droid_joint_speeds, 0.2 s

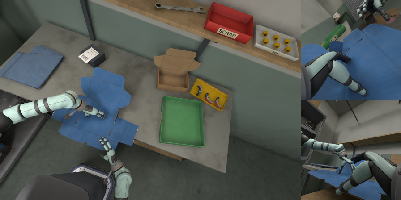R joints -8 17 -12 115 119 -42 -44, 374 -80 896, 26 89 -38, 66 13 74, 81, tips 13 -11 103, 18 89 104, 4 90 105. L joints 62 35 -54 80 104 -68 -12, 523 37 863, -6 -4 -100, -26 97 -3, 81, tips 13 10 103, 18 -89 104, 4 -90 104. Torso joints 250. Base. Camera 329 -245 1757, 43 0 -90, 32 -94 15

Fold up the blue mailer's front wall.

[0.09, -0.22, 0.01, -0.42, 0.19, -0.20, -0.36, 0.00, 0.000, 0.000, 0.000, 0.000, 0.000, 0.000, 0.000, 0.000, 0.000, 0.00, 0.00, 0.00, 0.00, -0.01, 0.00, 0.01, 0.00, 0.000, 0.000, 0.000, 0.000, 0.000, 0.000, 0.000, 0.000, 0.000, 0.000, 0.000, 0.000, 0.00]
